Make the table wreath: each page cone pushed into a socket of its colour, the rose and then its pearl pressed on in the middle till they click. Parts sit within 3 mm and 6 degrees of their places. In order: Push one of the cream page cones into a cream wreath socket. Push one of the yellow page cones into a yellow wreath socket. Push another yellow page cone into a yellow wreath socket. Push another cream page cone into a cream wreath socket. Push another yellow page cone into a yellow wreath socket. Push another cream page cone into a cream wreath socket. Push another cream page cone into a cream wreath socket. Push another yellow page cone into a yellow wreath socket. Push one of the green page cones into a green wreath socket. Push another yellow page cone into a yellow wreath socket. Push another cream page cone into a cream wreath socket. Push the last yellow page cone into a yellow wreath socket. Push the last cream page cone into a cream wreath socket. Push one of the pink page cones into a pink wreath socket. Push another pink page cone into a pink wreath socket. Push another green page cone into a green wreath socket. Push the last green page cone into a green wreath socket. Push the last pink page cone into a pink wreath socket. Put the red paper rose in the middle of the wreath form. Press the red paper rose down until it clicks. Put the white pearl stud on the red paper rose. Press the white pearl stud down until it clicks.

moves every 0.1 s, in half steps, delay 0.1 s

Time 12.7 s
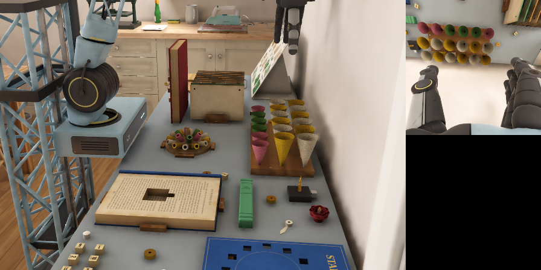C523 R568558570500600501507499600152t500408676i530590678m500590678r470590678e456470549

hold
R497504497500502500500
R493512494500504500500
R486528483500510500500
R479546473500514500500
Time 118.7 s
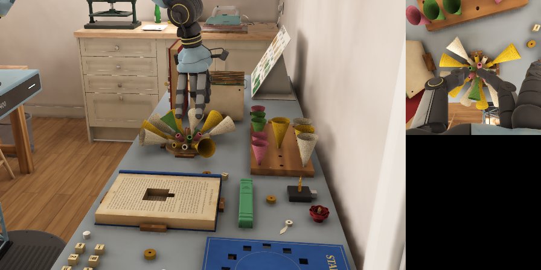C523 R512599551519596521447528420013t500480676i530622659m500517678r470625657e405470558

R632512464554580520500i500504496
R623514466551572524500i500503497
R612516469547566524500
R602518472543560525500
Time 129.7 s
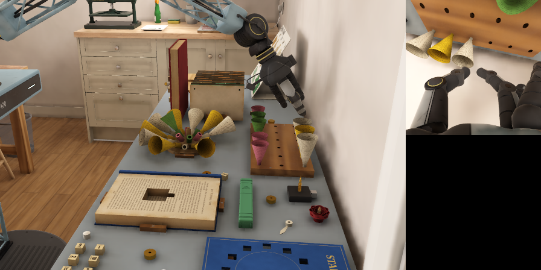C523 R577604549556580480506520598014t500480676i530625657m500518678r470616665e432505546

Rr500506495
R501502498500500500500
hold
Rr500505496
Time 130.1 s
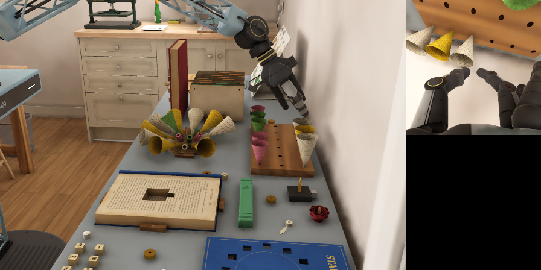C523 R577604548557580479506521598014t500480676i530625657m500518678r470618663e432505547

R498502499r500505496
R495508496r500505496
R490518493r500504496
R492526491
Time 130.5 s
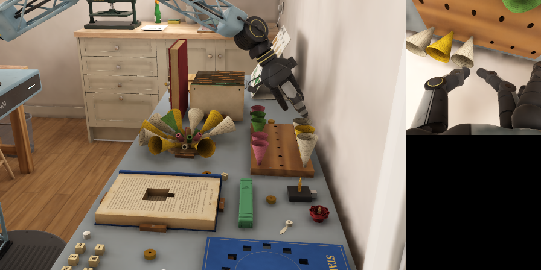C523 R576606548557580479506521598014t500480676i530625657m500518678r470623659e432505547

R496528493t500501500m500498500
R499524496t500505500m500494500
R499518498
R499508498t500505500m500494500
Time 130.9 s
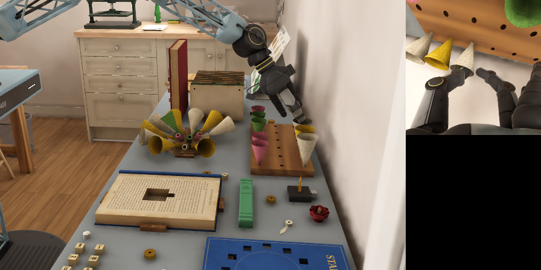C523 R576611547557580479506521598007t500483676i530625657m500513678r470624657e433507547

Rt500505500m500494500
R500500500t500505500m500494500
Rt500505500
Rt500502499i500499501m500495498r500500501
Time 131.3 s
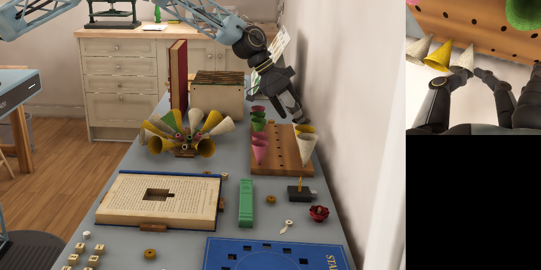C523 R576612547557580479506521598000t500487676i530625657m500510679r470624657e433507547

R500498500t500504497i500495504m500491495r500495504
R500488500t500506496i500493506m500487493r500493506
R498474499i500493506r500490508
R486448498506502500500t500508497i500492506r500493505
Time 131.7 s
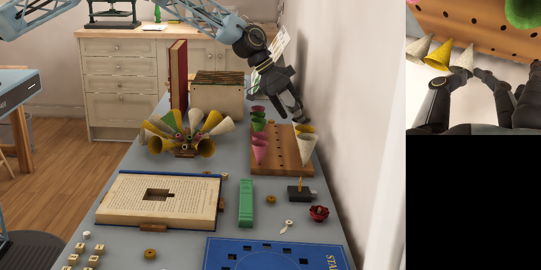C523 R576609547557580479506521598000t500487675i530619662m500508678r470614666e433506547

R468430497515506500500i500492506r500495503
R435430487528514504500i500492506m500489495r500498501
R407446476539520508500i500492505r500501499
R389464467547524510500i500492505m500488495
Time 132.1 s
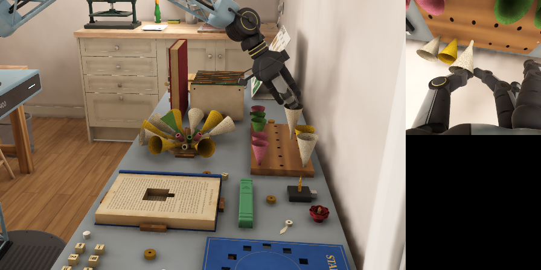C523 R564597545554583488514505599000t500488675i530610669m500508678r470604673e423492538

R384476461548526512500i500492505r500504497e422430412
R384486461548526514500i500492504e424438427
R385494459547526516500e427446438
R382500454547526516500e428454441
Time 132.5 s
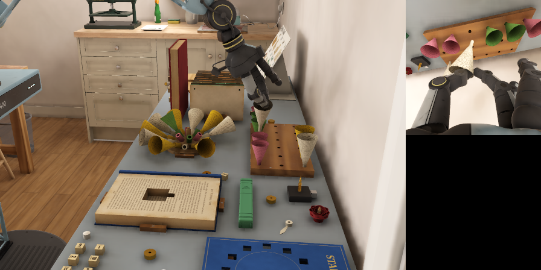C523 R541594537547588507532476592000t500488675i530600674m500508678r470602674e407478524

R381506450547526518500i500496502e433462444
R382510448546526520500e440468451
R384518449547528524500e448476457
R383526446547528524500e454484457
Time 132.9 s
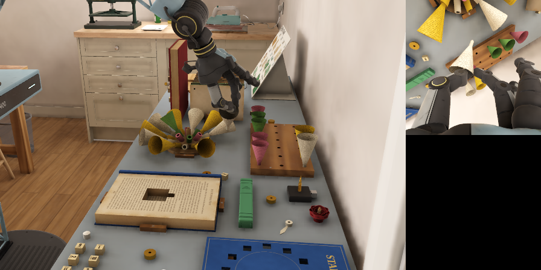C523 R517596528540588526552455573000t500488675i530596676m500508678r470602674e394471514

R384540442545528524500
R389556440545528524500
R403572442543526523500
R428582453536522519500
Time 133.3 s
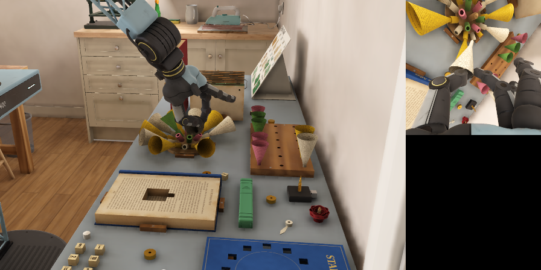C523 R496606517534583544571447546000t500488675i530596676m500508678r470602674e387473500

R453574469525516514500
R472554481514510508500
R484532489507506504500
R493514496
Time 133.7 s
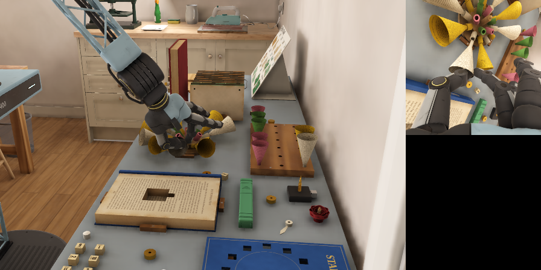C523 R489618512533579552578447532000t500488675i530596676m500508678r470602674e387480489

hold
R500500500500500500500
hold
hold
R502502501504500499500
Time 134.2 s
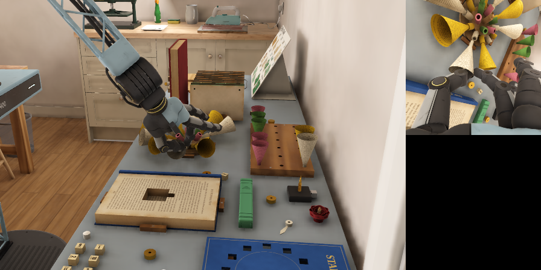C523 R488618512533579552578446532000t500488675i530596676m500508678r470602674e387481488

R503504503509500498500
R505506504
R503504509
R502502513
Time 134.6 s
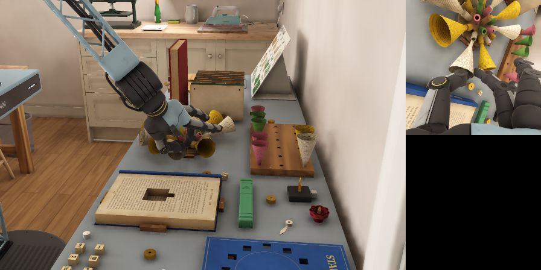C523 R489619512533577555578445530000t500488675i530596676m500508678r470602674e387483486

R500502513
R501504511
R501504511
R501504511
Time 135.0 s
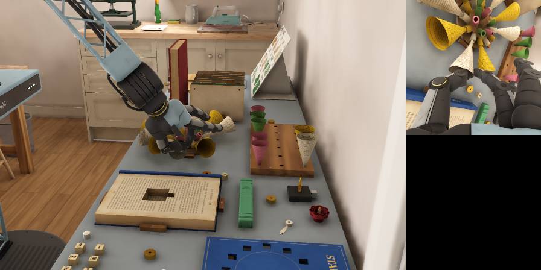C523 R489619515533576555578445530000t500488675i530596676m500508678r470602674e388483486

R501504511
R500504513
R502504513
R501504511
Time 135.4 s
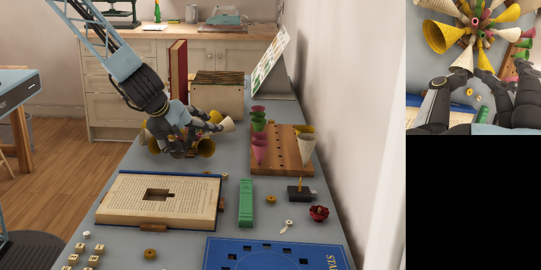C523 R490620517533577555578445530000t500488675i530596676m500508678r470602674e388483487

R502504509
R502504509
hold
hold
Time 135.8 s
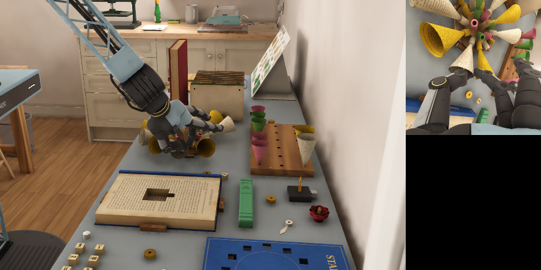C523 R490621519533577555578445530000t500488675i530596676m500508678r470602674e389484487

hold
R499500502t500504498i500499500m500493497r500504498
Rt500501500i500499500m500499500r500501500
Rt500499500i500501500m500501500
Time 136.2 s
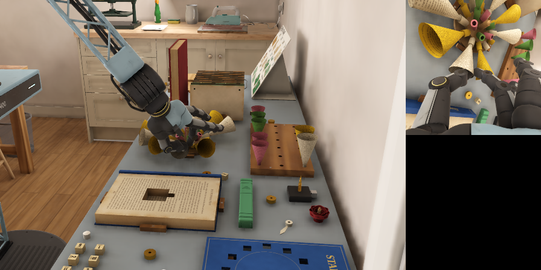C523 R490621519533577555578445530000t500487675i530595676m500509678r470603673e389484487

Ri500501500
Rt500499500m500501500
Rt500498500
Rt500495500i500505497m500505500r500506497
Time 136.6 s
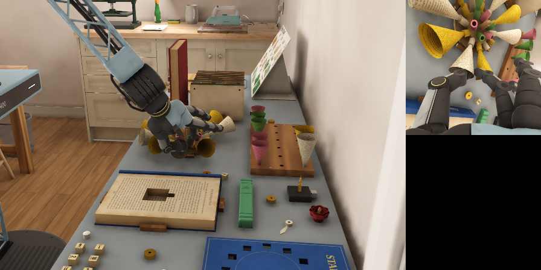C523 R490621519533577555578445530001t500486676i530596676m500511679r470600675e389484487

Rt500492500i500516491m500508499r500508495
R500496492t500494500i500520487m500507499r500513492
R502492478t500497500i500518488m500504500r500516488
R514482460494498498500i500514489r500511492e500490513
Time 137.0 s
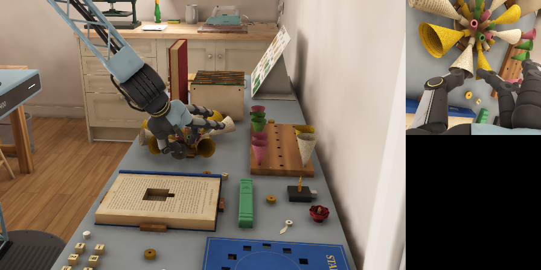C523 R490620518533577555578445530014t500480676i530614665m500517678r470612667e389484487

R528472454485496495500t500501500i500509493
R557464475470490489500i500506495r500505496e515474548
R582464499457484485500i500504497r500505496e529472571
R598466521448480485500r500505496e541474587
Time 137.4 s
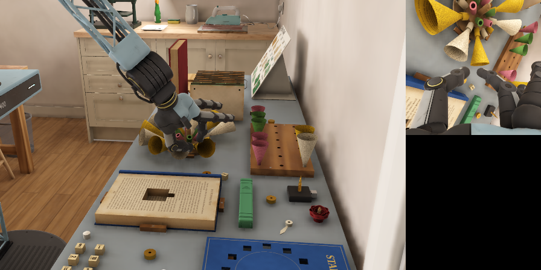C523 R500614512535583543572447544014t500480676i530624658m500518678r470619662e392480495

R604468535443480483500r500505496e545478593
R603468539443480483500r500504496e547484593
R600472542446480486500r500503497e550492597
R594474541449482489500e551498601
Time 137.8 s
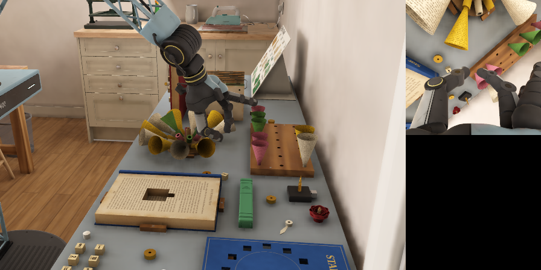C523 R520609518539590516559462571014t500480676i530625657m500518678r470623658e401477512

R592478542451482489500e553506603
R592478540449480489500e553514601
R594482543448480491500e552522597
R590484540451480489500e551528595
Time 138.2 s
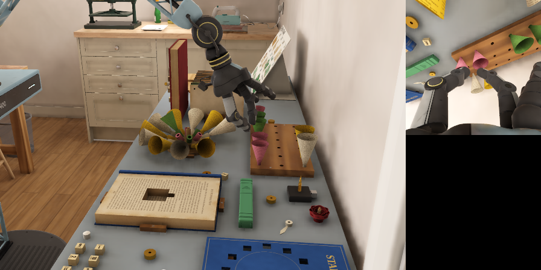C523 R541604526545589489545489589014t500480676i530625657m500518678r470624657e411480530

R588488535455480491500e549532600
R589490531455480489500e548538606
R600498530455476482500e550548611
R605506527457472477500e549558615
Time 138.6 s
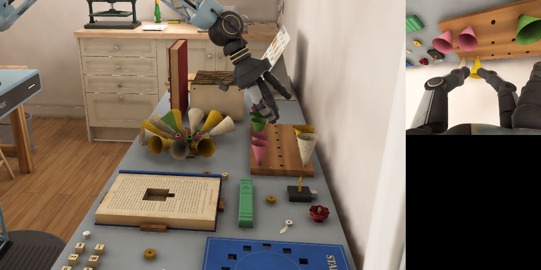C523 R557602531553580473533510594014t500480676i530625657m500518678r470624657e421488549

R593514515467472471500
R574518505478474470500
R545518497488480476500
R526514497494486484500
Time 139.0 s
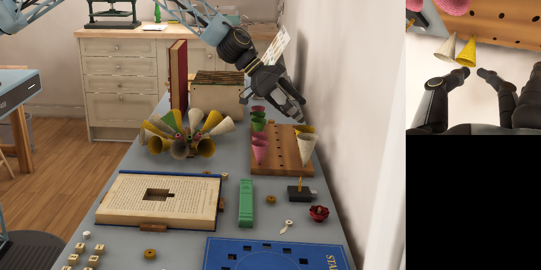C523 R573605532571565471519521596014t500481676i530625657m500518678r470624657e428498567

R511506499497492491500
hold
R502500501499500498500
hold
